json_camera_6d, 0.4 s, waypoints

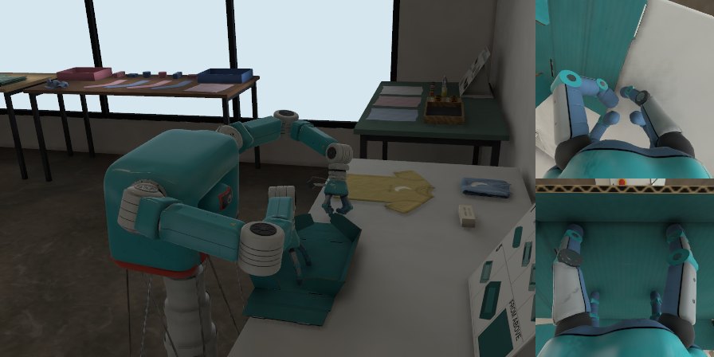R 52 253 1492, 6 94 35, 88 -22 42, 126, tips 0 -72 123, 73 0 123, 0 72 123, -72 0 123. L 221 131 1787, -8 100 0, -73 -6 68, 6, tips 0 0 123, 19 0 91, 0 -19 91, -19 0 91. Base. Camera 781, -4 -93 -35
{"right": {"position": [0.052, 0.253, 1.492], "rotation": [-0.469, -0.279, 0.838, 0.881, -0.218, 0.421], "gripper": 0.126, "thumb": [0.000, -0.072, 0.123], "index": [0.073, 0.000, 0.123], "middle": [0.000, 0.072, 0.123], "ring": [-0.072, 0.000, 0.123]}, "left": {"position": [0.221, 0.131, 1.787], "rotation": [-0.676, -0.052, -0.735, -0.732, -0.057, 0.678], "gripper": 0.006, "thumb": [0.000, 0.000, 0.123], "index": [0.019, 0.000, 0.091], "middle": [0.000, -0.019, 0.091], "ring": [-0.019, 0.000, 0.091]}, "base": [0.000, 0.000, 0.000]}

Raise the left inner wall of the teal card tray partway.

{"right": {"position": [0.050, 0.256, 1.493], "rotation": [-0.461, -0.211, 0.862, 0.872, -0.286, 0.397], "gripper": 0.116, "thumb": [0.000, -0.068, 0.125], "index": [0.069, 0.000, 0.125], "middle": [0.000, 0.070, 0.124], "ring": [-0.072, 0.000, 0.124]}, "left": {"position": [0.221, 0.131, 1.787], "rotation": [-0.676, -0.052, -0.735, -0.733, -0.057, 0.678], "gripper": 0.006, "thumb": [0.000, 0.000, 0.123], "index": [0.019, 0.000, 0.091], "middle": [0.000, -0.019, 0.091], "ring": [-0.019, 0.000, 0.092]}, "base": [0.000, 0.000, 0.000]}
